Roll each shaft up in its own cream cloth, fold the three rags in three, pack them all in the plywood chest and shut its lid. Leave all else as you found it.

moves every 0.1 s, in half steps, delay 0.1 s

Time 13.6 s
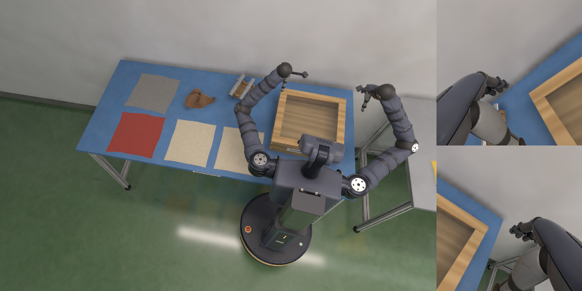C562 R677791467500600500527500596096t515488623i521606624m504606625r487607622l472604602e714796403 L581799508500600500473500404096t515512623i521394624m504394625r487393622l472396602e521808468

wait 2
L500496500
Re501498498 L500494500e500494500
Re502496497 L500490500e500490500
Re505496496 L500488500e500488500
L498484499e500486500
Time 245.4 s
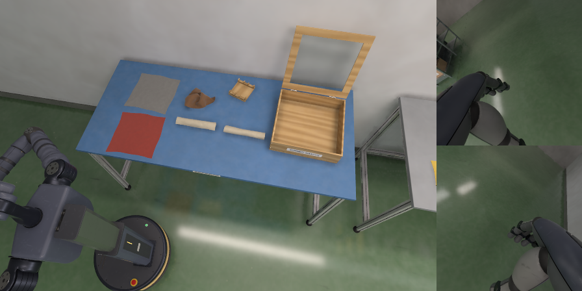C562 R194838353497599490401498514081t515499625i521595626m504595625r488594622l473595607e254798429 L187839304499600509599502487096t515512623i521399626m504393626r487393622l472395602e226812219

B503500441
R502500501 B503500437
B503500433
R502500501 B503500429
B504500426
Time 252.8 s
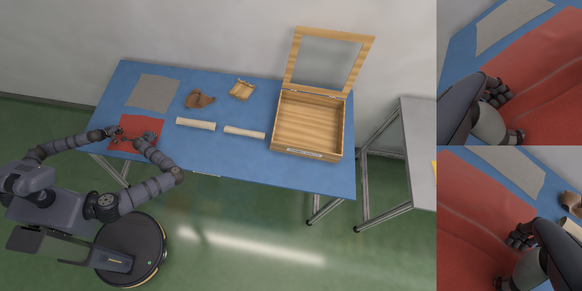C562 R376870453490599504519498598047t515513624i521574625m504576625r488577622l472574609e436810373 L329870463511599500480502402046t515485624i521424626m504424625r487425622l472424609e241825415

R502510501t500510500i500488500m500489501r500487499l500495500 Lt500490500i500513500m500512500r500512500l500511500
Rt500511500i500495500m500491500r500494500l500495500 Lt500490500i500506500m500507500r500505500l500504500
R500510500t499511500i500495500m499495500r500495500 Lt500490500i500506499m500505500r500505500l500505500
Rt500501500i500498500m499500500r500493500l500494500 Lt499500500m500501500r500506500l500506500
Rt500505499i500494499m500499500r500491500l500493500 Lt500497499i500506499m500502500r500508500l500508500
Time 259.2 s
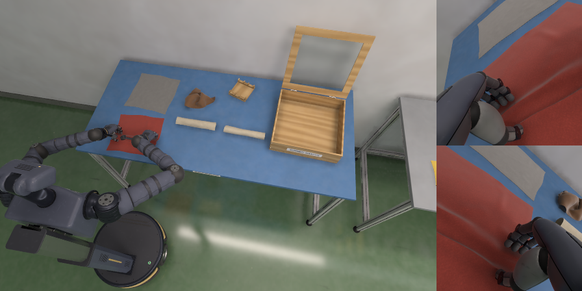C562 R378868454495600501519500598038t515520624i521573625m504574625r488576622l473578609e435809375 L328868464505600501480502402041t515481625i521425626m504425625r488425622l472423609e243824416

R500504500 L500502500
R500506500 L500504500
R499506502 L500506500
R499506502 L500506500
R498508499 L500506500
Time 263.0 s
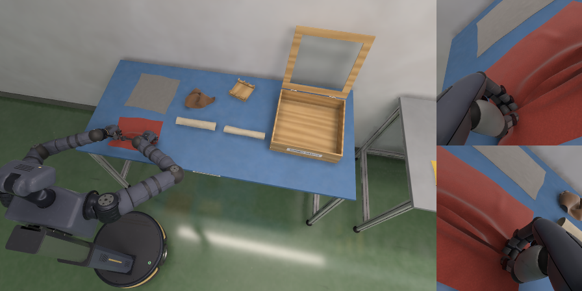C562 R378870454495600502519499598000t516542622i521556624m504556624r488553622l472556609e435810375 L328870464505600501480501402000t516461623i521446625m504446624r488449622l473448609e243825416

Lt503476489i499515494m501507498r500501500l500501500
Ri499488496l500499500 Lt503476489r500501500
Rt502520491 Lt503475489m501507497
Rm500495498 Li498516494m500507497r500501500l500501500
Rt502521490i498487495m500494498 Lr500501500l500501500
Rr500499500l500499500 Lt503474488i499516493
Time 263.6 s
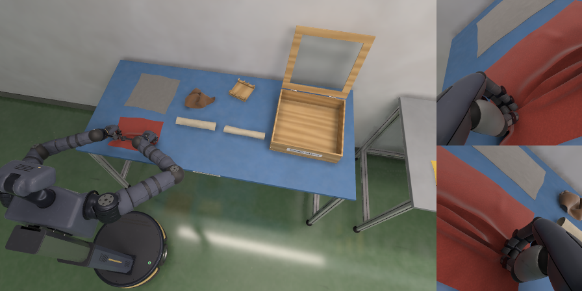C562 R378870454495600502519499598000t516542622i521556625m504556624r488553622l472555609e435810375 L328870464505600501480502402000t515461624i519446626m504447625r488451622l472449609e243825416

Li501517493m501508497r500501500l500501500
Lr500501500l500501500
hold
Ri500486495 Lr500501500l500501500
Lt501473488
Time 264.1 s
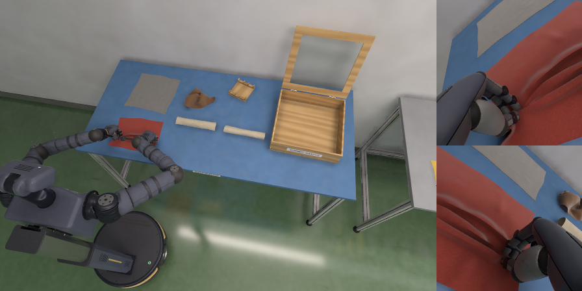C562 R378870454495600502519499598000t516542622i520556625m504555624r488552622l472554609e435810375 L328870464505600501481502402000t518461624i526447626m504447625r488453622l472451609e243825416

Rt503522490
Rm500494498l501499500
R502508501r500499500 L500508500
R502502501 L500502500
R502494501i500486494 L500494500
R502488501m501494497 L502488501
R500482500t502522490i499485494 L500482503m500509496
R498480499t502522490m501495498l500499500 L500480500
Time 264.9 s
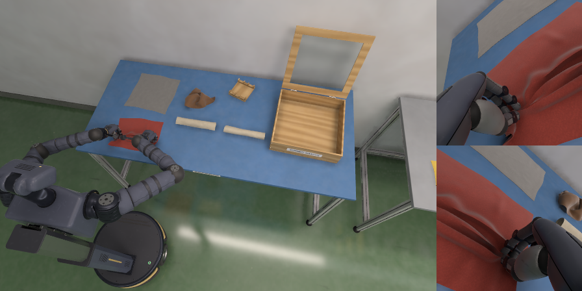C562 R378868454495600501519500598000t516543622i522556625m504553624r488551622l473553609e435809375 L328868464504600500480501402000t518460624i526447626m504447625r488453622l472451609e244824416

R500482500 L498482499
R502482501498502499500r500499500 L500484500t501473487
R502482501m500494497 L500484500
R499482502t503522489 L501482498
R500484500i499484493 L500482500
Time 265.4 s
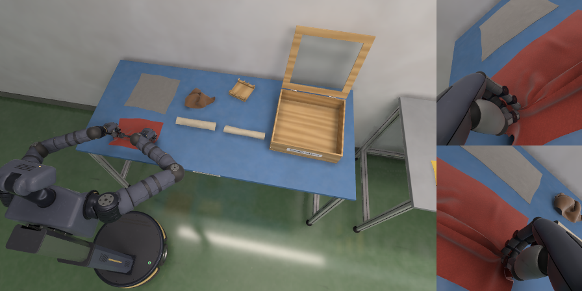C562 R378863454495600500520501598000t515543622i521557625m504553624r488550622l473552609e436807375 L328863464504600500481501402000t518460624i526447626m503449625r488453622l472451609e243822417

R500490500
L500498500
R500500500
hold
hold
R500486503 L500486503
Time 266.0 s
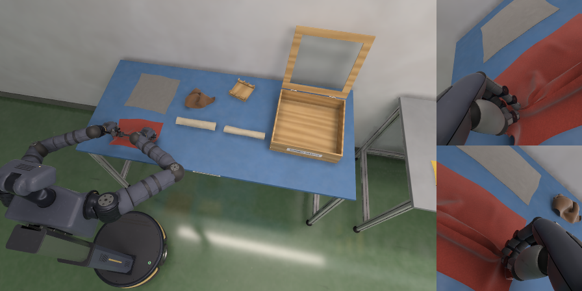C562 R378861454495600500520501598000t515544622i520557625m503553624r488550622l473552609e436806376 L329862464504600500481501402000t518460624i526447626m503449625r488453622l472451609e244821417

R501472506 L501472506
R501466506502500501500 L501466508
R501466506 L501466506
R501466506 L501466506
R501466506500498500500 L499466507e503478510
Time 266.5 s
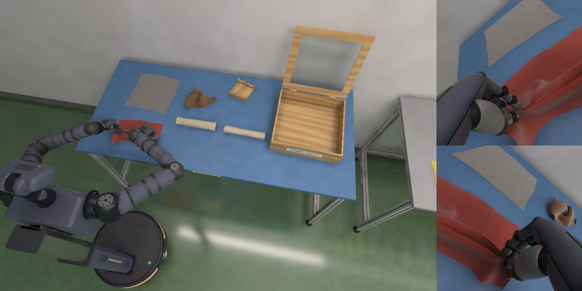C562 R378853456495600501520500598000t515544622i520557625m503553624r488550622l473552609e436803376 L329853466504600500481501402000t518460624i526447626m503449625r488453622l472451609e244818419

R502468507 L501466508
R502468507e502482504 L501468506
R501466506503500500500e503480502 L501468506
R502466504504500498500 L501466506501500498500
R502466504504500498500 L501466506504500498500
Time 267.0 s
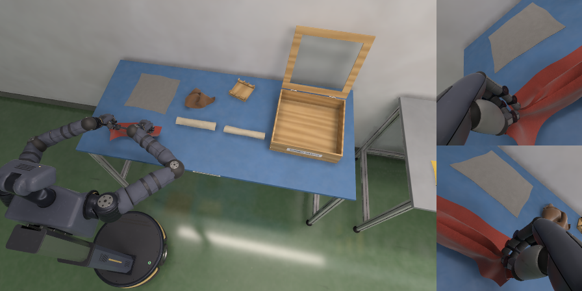C562 R378844458495600503519498598000t515544622i520557625m503553624r488550622l473552609e436799377 L329844468505600500481501402000t518460624i526447626m503449625r488453622l472451609e245813421

R502468504503500500500 L501466506
R502468507504500501500 L501466506503500500500
R502468507506500499500 L501468506506500499500
R502466504 L502466504
R500466503504500498500 L501466506503500500500
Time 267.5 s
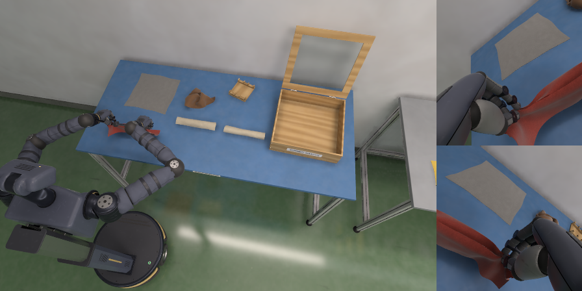C562 R379835459496600506519495598000t515544622i520557625m503553624r488550622l473552609e437796378 L329835469505600505481506402000t518460624i526447626m503449625r488453622l472451609e246809423

R501466506 L501468506503500500500i493516493
R501468506503500500500 L501468506504500498500
R502466507506500499500 L501466506504500498500i496518493
R502466504 L501466506503500500500i502521492e501480506
R502468504503500500500e500480503 L502466504504500501500e502474507
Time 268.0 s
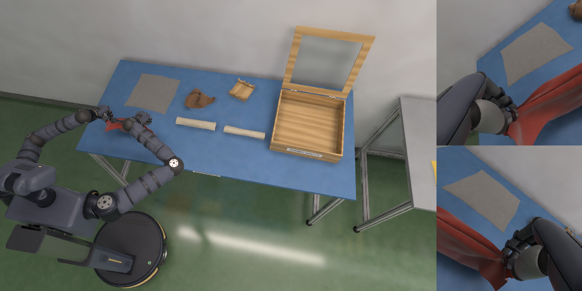C562 R379826461496599510519490598000t515544622i520557625m503553624r488550622l473552609e437793378 L330826471506600508481509402000t519457623i520444627m503451624r488453622l472451609e247805424

R501468506503500500500 L502466504506500499500e504480505
R504466505504500498500 L501466506t499480490
R502466504504500498500 L498468506503500500500
R501466506504500498500 L498468506503500500500
R501470506503500500500 L501468506504500498500
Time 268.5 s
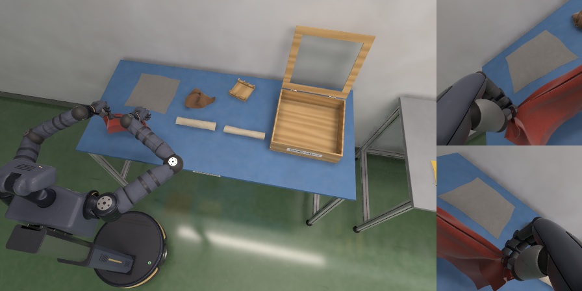C562 R380817463497599514519487597000t515544622i520557625m503553624r488550622l473552609e436788379 L330817473507599511480512403000t520450621i516444627m504454623r488453622l472451609e248800425

R503480502503500500500 L500480503
hold
hold
Lt498483491m501502499
hold
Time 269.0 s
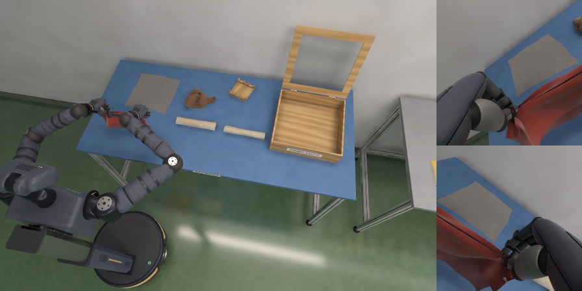C562 R380814463497599515519486597000t515544622i520557625m503553624r488550622l473552609e436788379 L330814473507599512481514403000t520451621i516444627m504454623r488453622l472451609e248799426

hold
hold
R500500500
hold
hold
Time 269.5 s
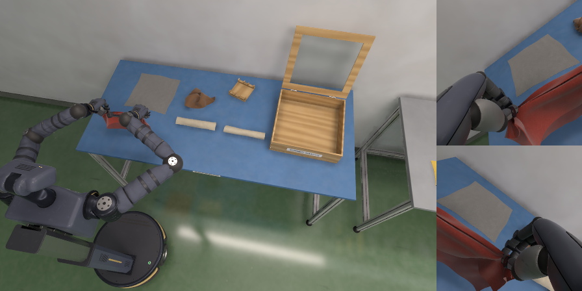C562 R380814463497599515519486597000t515544622i520557625m503553624r488550622l473552609e436788379 L330814473507599512481514403000t521451621i516444627m505454623r488453622l472451609e248799426

hold
hold
hold
hold
hold
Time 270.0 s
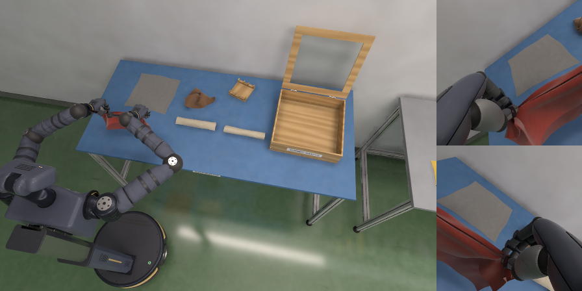C562 R380814463497599515519486597000t515544622i520557625m503553624r488550622l473552609e436788379 L330814473507599512481514403000t521451621i516444627m505454623r488453622l472451609e248799426

hold
hold
hold
hold
B500500498
B500500493
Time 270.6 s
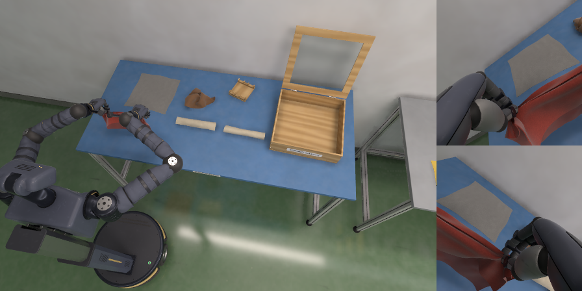C562 R380814463498599515519486597000t515544622i520557625m503553624r488550622l473552609e436788379 L330814473507599512480514403000t521451621i516444627m505454623r488453622l472451609e248799426

B501500487
B501500481
B501500475
L503500500 B502500469
R502500497 B502500464
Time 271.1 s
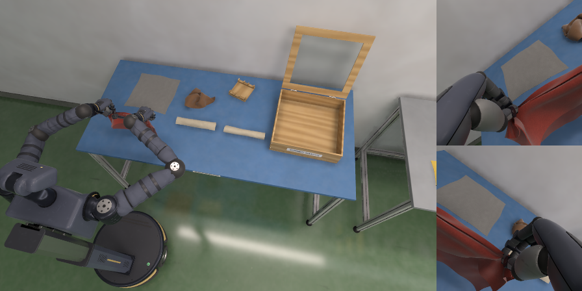C562 R391814458499599515527486595000t515544622i520557625m503553624r488550622l473552609e441788370 L343814472508599512473514405000t521451621i516444627m505454623r488453622l472451609e257799431

B502500459
B502500454
R501498498 B503500448
R501498498500502500500 L501498498 B503500444
B503500440
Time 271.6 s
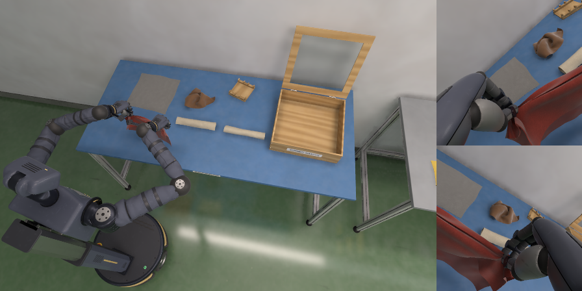C562 R416814442502599515544486589000t515544622i520556625m503553624r488550622l473552609e448788347 L371814465510599510456513411000t521451621i516444627m505454623r488453622l472451609e279799441

R501500498 B503500435
B504500431
B504500428
R501500498 L501500498 B504500426
B504500423
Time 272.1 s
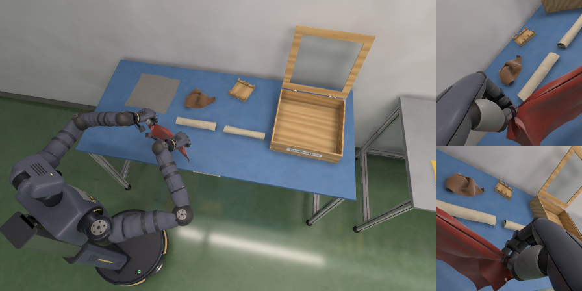C562 R445814413505599514566486574000t515544622i520556625m503553624r488550622l473552609e451788312 L408814447513599507434513426000t521450621i516444627m505454623r488453622l472451609e313799447

Ri500484494 B504500420
B505500418
B505500416
Rl500499500 B504500415
Rr500499500 B504500415
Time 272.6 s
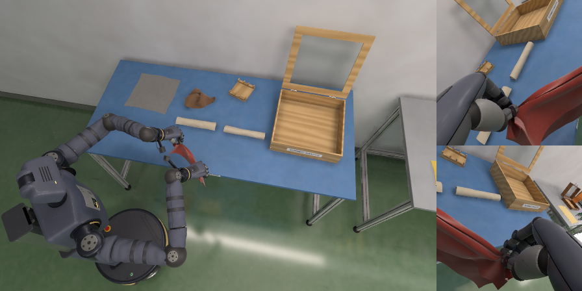C562 R469814370509599512586486550000t515544622i523556626m503553624r488550622l473552609e443788272 L444814414514599503415513450000t521450621i516444627m505454623r488453622l472451609e353799444

B505500415
B505500414
B505500415
B504500416
B504500418
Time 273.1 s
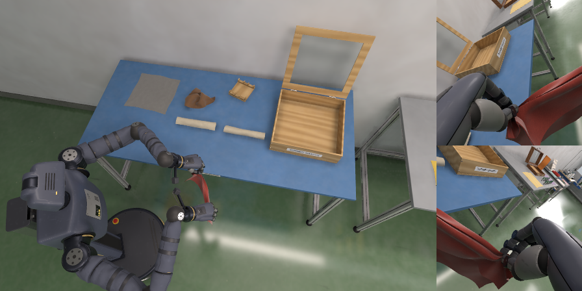C562 R478814320513599508597486520000t515544622i523555626m503553624r488549622l473551609e422788236 L468814370514599498403513480000t521450621i516444627m505454622r488453622l472451609e392799427

B504500420
B505500422
B505500425
B504500428
B503500431
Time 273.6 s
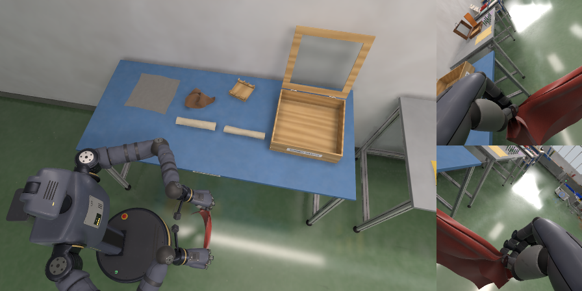C562 R472814275514599504599486491000t515544622i523555625m503553624r488549622l473551609e395788210 L477814325513599494401513508000t522450621i516444627m505455622r488453622l472451609e420799402

B504500435
B504500440
L500500503 B503500445
B503500449
B503500454
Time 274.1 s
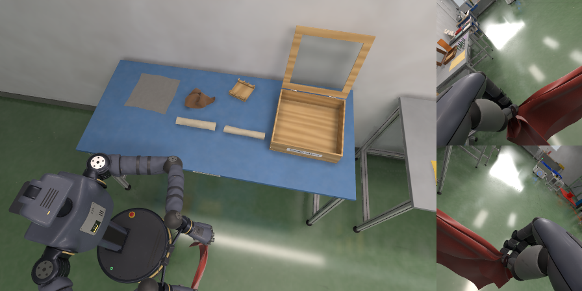C562 R458814242515599501594486470000t515544622i523555625m503553624r488549622l473551609e369788196 L474814291511599491406513530000t522450621i516444627m505455622r488453622l472451609e436799378

B502500460
R500500503 L500500503 B502500465
R499498502 L499500502 B500500505
Lr500498500l500499500
Lr500496500l500496500
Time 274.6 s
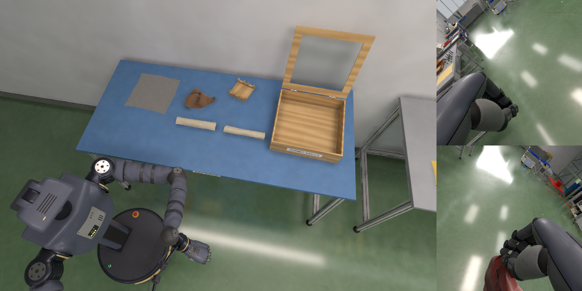C562 R453814234515599500592486465000t515544622i523555626m503553624r488549622l473551609e362788194 L472814282511599491407513535000t522450621i516444627m505455622r488453622l472451609e439799371

hold
hold
R497502490
hold
hold
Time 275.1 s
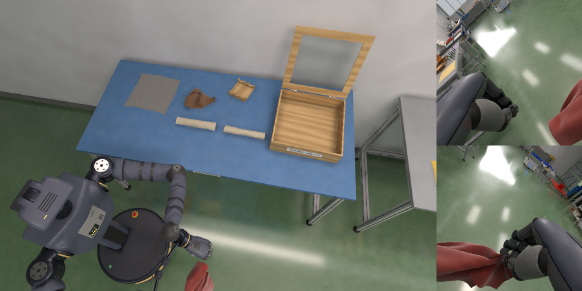C562 R454814234515599500592486464000t515544622i523555626m503553624r488549622l473551609e362788194 L472814282511599491407513535000t522450621i516444627m505455622r488449622l472447609e439799371

hold
hold
hold
hold
hold
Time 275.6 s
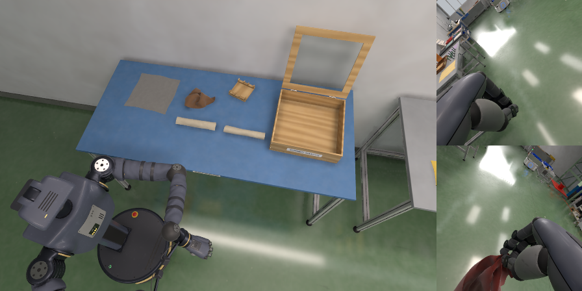C562 R454814235515599500592486464000t515544622i523555626m503553624r488549622l473551609e362788194 L472814282511599491407514535000t522450621i516444627m505455622r488449622l472447609e439799371

hold
hold
hold
hold
hold
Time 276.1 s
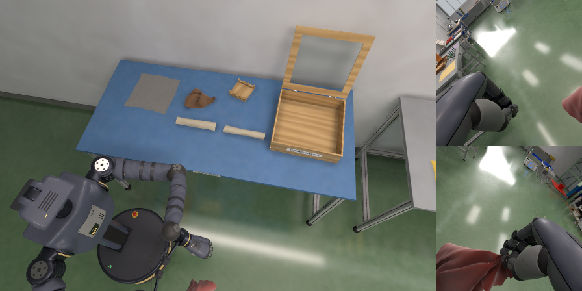C562 R454814235515599500592486464000t515544622i523555626m503553624r488549622l473551609e362788194 L472814282511599491407514535000t522450621i516444627m505455622r488449622l472447609e439799371

hold
hold
hold
hold
hold
